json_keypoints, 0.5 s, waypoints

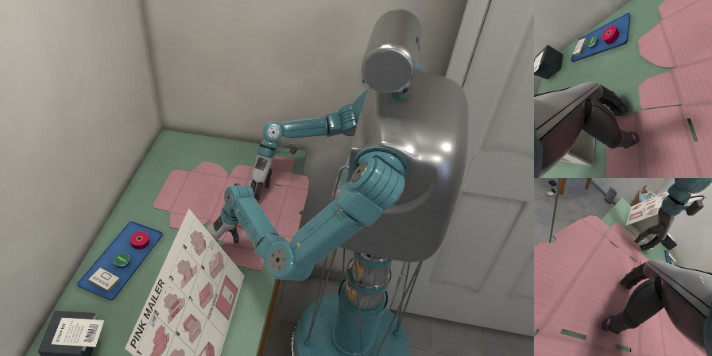R 420 -122 837, 0 0 -100, 16 99 1, 74, tips 16 2 125, 21 92 126, 4 92 125. L 451 139 843, -24 -18 -95, -78 -55 30, 46, tips 15 -17 125, 21 -76 126, 5 -79 125. Base. Camera 39 1079 2085, 21 -70 -68, -95 -30 1
{"right": {"points": [419.5, -123.0, 957.0, 412.1, -168.9, 836.7, 427.6, -75.8, 837.2], "thumb": [16.0, 2.5, 124.7], "index": [21.0, 91.7, 126.1], "middle": [4.4, 92.0, 125.0]}, "left": {"points": [479.2, 161.4, 957.8, 425.1, 121.2, 853.2, 476.4, 157.6, 833.4], "thumb": [14.7, -16.7, 124.8], "index": [21.2, -76.5, 125.6], "middle": [4.6, -78.7, 125.5]}, "base": [0.0, 0.0, 0.000]}

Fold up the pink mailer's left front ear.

{"right": {"points": [418.5, -123.3, 950.9, 414.6, -171.7, 831.1, 422.8, -75.9, 830.7], "thumb": [15.0, 1.5, 124.7], "index": [20.9, 92.6, 125.6], "middle": [4.3, 93.2, 125.3]}, "left": {"points": [445.1, 162.8, 975.3, 393.9, 117.1, 871.6, 440.0, 158.3, 851.2], "thumb": [14.8, -16.4, 124.8], "index": [21.2, -77.5, 124.6], "middle": [4.2, -76.7, 125.0]}, "base": [-0.1, 0.4, 0.000]}
